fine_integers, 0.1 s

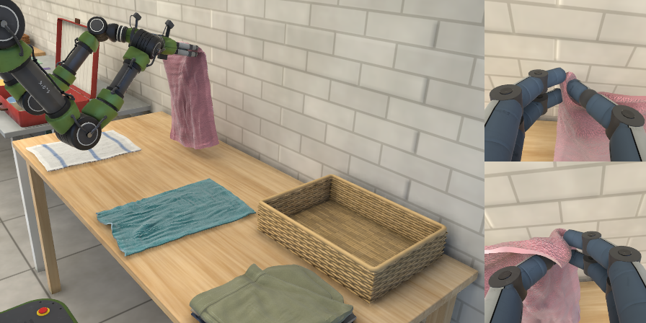R 752 -59 448, 97 0 -24, 0 -100 0, 0, tips 0 -7 146, 12 7 147, -12 8 148. L 753 158 449, 97 -1 -23, -1 -100 0, 0, tips 0 10 146, 12 -8 148, -12 -7 147. Base. Camera -180 -1498 777, 58 71 -41, 78 -62 2
75241,-5913,44833,24680,64,19417,0,0,-655,14555,1152,703,14705,-1151,783,14753,75300,15776,44880,24607,-134,19467,15,0,971,14640,1151,-816,14803,-1152,-692,14699,0,0,0

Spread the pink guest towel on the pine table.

80286,-7341,44751,24593,1,19569,58,0,2160,12784,1151,-1525,13528,-1152,-1616,13500,80344,14358,44787,24532,-28,19560,0,0,-2086,12777,1152,1678,13439,-1152,1586,13477,10,11,-1
